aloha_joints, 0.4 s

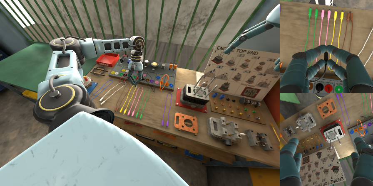R joints 126 -11 -126 24 -38 107 121, 548 -25 1228, 0 0 -100, 0 100 0, 112, tips 19 -66 131, 19 66 131, -19 66 131, -19 -66 131. L joints 87 74 -95 96 -72 96 144, 392 355 949, -34 -22 -92, -52 85 -1, 0, tips 19 7 130, 19 -7 130, -19 -10 131, -19 9 131. Torso joints 709. Base. Head 43 54. Camera 108 52 1400, 43 40 -81, 68 -74 0
[1.525, 1.288, -1.651, 1.682, -1.261, 1.682, 2.512, 0.00, 0.019, 0.007, 0.130, 0.019, -0.007, 0.130, -0.019, -0.010, 0.131, -0.019, 0.009, 0.131, 2.198, -0.199, -2.205, 0.414, -0.657, 1.871, 2.120, 1.00, 0.019, -0.066, 0.131, 0.019, 0.066, 0.131, -0.019, 0.066, 0.131, -0.019, -0.066, 0.131, 0.709, 0.000, 0.000, 0.000, 0.744, 0.938]

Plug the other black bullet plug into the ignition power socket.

[1.542, 1.527, -1.612, 1.791, -1.610, 1.482, 2.321, 0.00, 0.019, 0.005, 0.129, 0.019, -0.003, 0.129, -0.019, -0.005, 0.129, -0.019, 0.003, 0.129, 2.198, -0.199, -2.205, 0.414, -0.658, 1.871, 2.119, 1.00, 0.019, -0.066, 0.131, 0.019, 0.066, 0.131, -0.019, 0.066, 0.131, -0.019, -0.066, 0.131, 0.709, 0.000, 0.000, 0.000, 0.744, 0.938]
